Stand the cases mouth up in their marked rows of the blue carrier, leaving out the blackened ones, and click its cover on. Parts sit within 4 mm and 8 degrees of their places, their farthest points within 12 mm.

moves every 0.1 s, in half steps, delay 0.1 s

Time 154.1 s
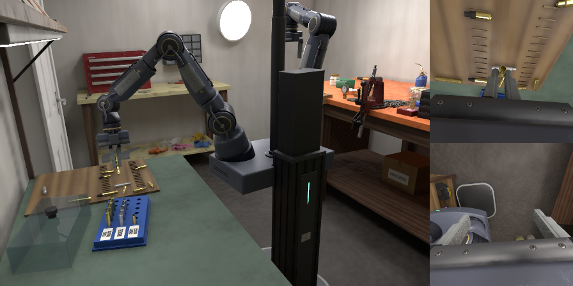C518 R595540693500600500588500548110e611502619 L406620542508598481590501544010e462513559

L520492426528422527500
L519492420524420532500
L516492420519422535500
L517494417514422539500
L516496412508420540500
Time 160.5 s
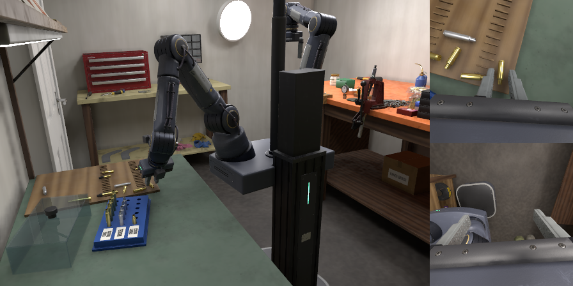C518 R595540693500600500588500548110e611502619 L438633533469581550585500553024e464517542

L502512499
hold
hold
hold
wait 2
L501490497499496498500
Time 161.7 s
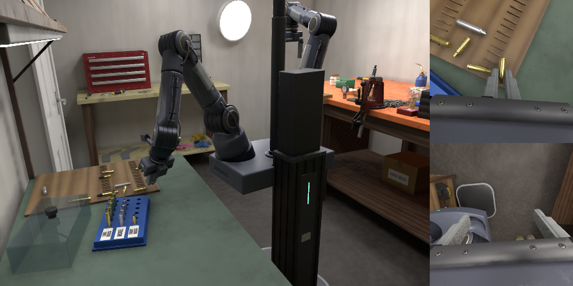C518 R595540692500600500588500548110e611502619 L438630530464585537571500571010e469512547

L504482459486424476500
L507484459491426475500
L506488462495430474500
L506488462498432475500
L508490466501434476500
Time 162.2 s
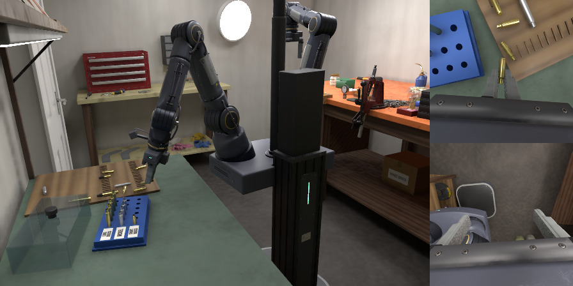C518 R595540693500600500588500548110e611502619 L439625519471596504511499599010e477506558

L509490467505430475500
L509490467507426474500
L511490466512422475500
L512490463517418474500
L508492466520416477500
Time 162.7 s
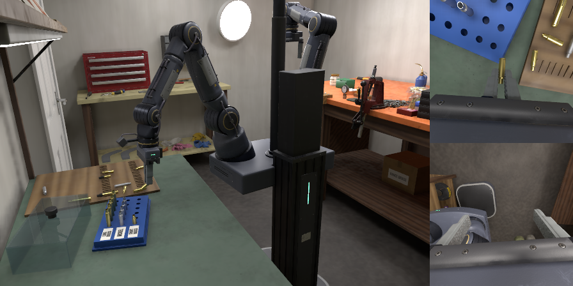C518 R595540693500600500588500548110e611502619 L441622510495600497448499585010e475507556

L507492467524416479500e461530459
L506492469526416485500
L503490469529416490500
L499492469531416496500
L498492468531414499500
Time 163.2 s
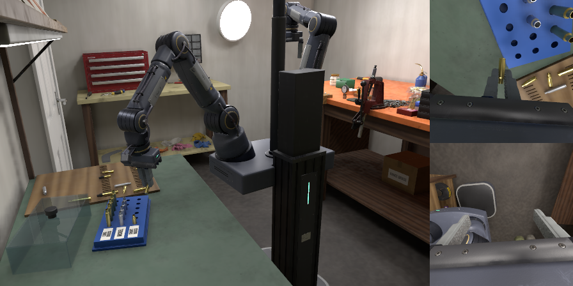C518 R595540692500600500588500548110e611502619 L442620501505597522403500524010e464515545

L497492466531414503500
L493492464530416509500
L492494462529416514500
L491496461527416518500e492528467
L491498458522416522500e489524476
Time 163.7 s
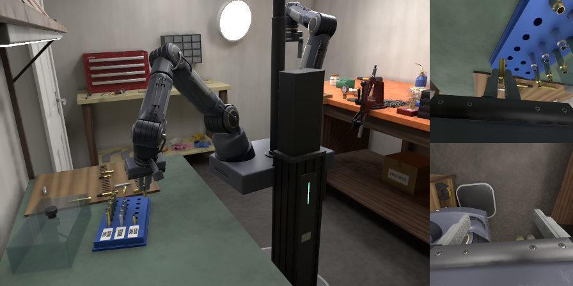C518 R595540692500600500588500548110e611502619 L440618492474587543415500447010e462524532

L489498455518416524500e489520483
L491500451513416527500e497512488
L491504451510416529500e493512493
L495512453504424528500e494512494
L498520461501438523500
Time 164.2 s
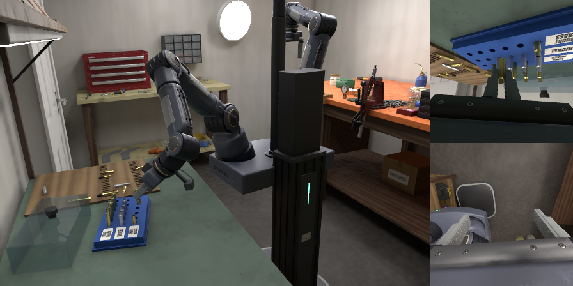C518 R595540692500600500588500548110e611502619 L438618479430569517477500403010e459529527

L498524472499454517500
L499522484499472510500
L500514493499488506500
L501506497
L500500500500500500500
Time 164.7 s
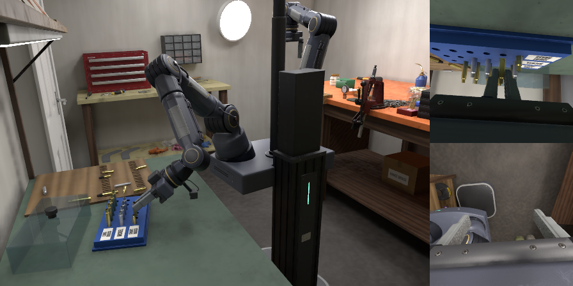C518 R595540692500600500588500548110e611502619 L437624472420559489513500401010e458532525

hold
L501498502
L501500502
L500504500
L500506500
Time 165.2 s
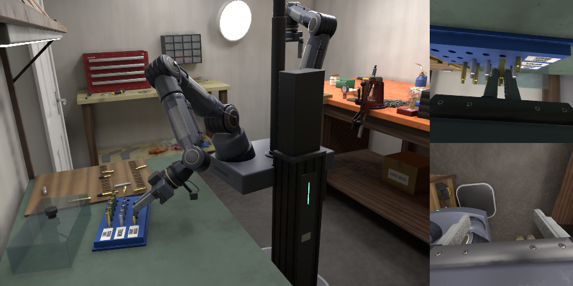C518 R595540692500600500588500548110e611502619 L437624472420559489513500401010e458533525

L500508500
L501510502
L501510502
L501510502
L501510502
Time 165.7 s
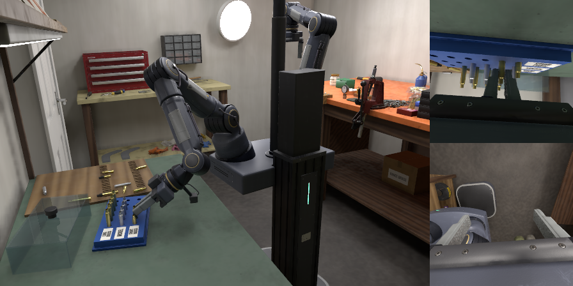C518 R595540692500600500588500548110e611502619 L437627472420559489513500401010e458534524

L501510502
L500510500500500500510
L500506500500500500509
hold
L501500502
